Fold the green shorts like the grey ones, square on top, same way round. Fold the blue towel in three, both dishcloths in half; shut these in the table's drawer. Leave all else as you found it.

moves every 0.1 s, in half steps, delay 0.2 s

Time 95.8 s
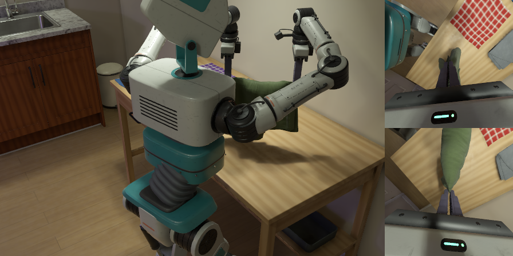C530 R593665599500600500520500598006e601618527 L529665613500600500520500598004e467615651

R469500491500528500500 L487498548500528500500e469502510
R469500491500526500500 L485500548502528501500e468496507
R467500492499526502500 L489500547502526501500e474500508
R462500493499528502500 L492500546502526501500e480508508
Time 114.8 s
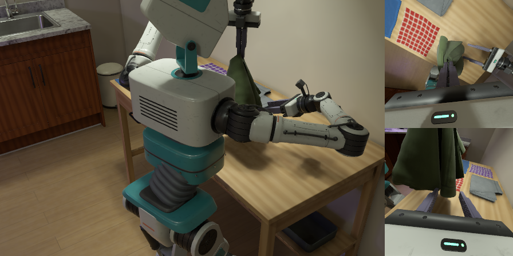C530 R567693610432541561567500574067e610656494 L543641618500600500595500470004e472594633

R485510512
R487510512
R486508514
R487508512
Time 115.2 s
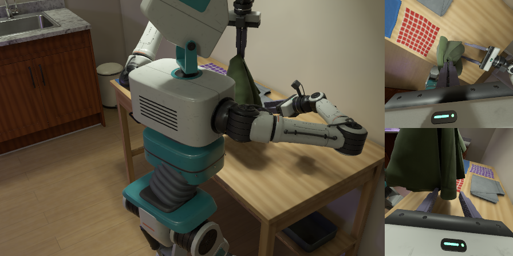C530 R564695613432541561567500574067e610657497 L543641618500600500595500470004e472594633

R491504507
hold
R500500500
hold
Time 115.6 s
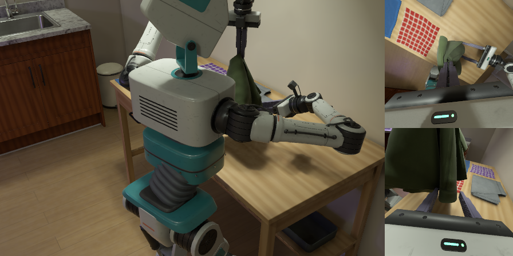C530 R561696615433541562567500574067e610658499 L543641618500600500595500470004e472594633

hold
hold
hold
hold
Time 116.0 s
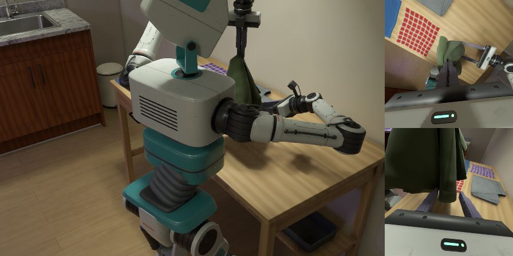C530 R561696615433541562567500574067e610658499 L543641618500600500595500470004e472594633

hold
hold
hold
hold
hold
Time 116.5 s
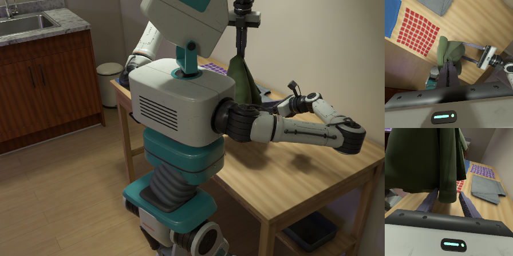C530 R561696615433541562567500574067e610658499 L543641618500600500595500470004e472594633

hold
hold
R498500499500506500491
R496500499500514500482
R496500499500516500500
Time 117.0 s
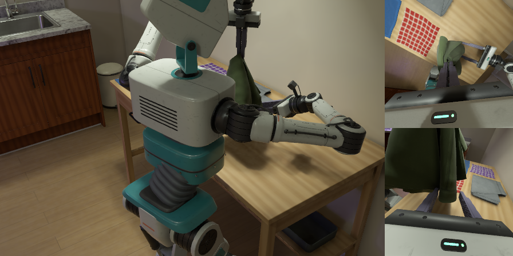C530 R561696615433541562567500574067e610658499 L543641618500600500595500470004e472594633

R496500499500514500482
R496500499500514500500
R496500499500516500490
R496500499500516500500
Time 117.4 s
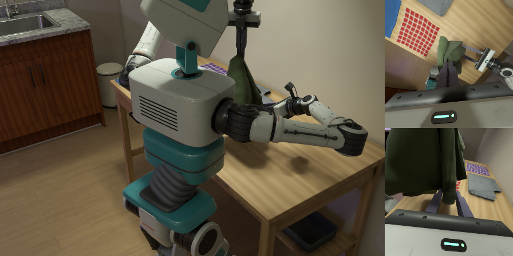C530 R561696615439541568575500566040e610657495 L543641618500600500595500470004e472594633

R497498497500514500500
hold
hold
L500498500
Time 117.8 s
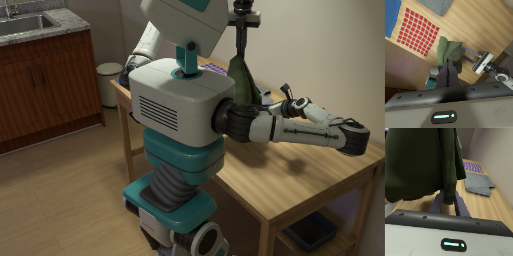C530 R560696615448541575582500557030e610654492 L543641618500600500595500470004e472594633

R500500500500500500493
hold
R498500499
R500500500500500500504
R500500500
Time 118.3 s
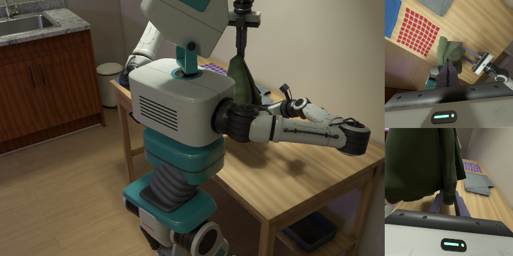C530 R560696615448541575582500557030e610654492 L543641618500600500595500470004e472594633

hold
R498500499500500500492
hold
hold
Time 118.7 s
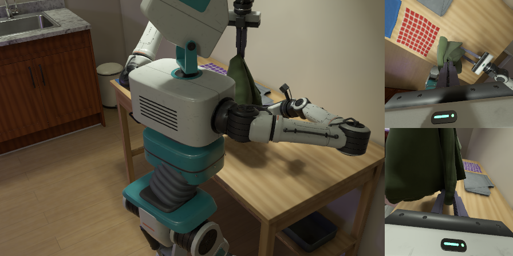C530 R560696615448541575582500557024e610654492 L543641618500600500595500470004e472594633

hold
hold
hold
R500500500500500500493
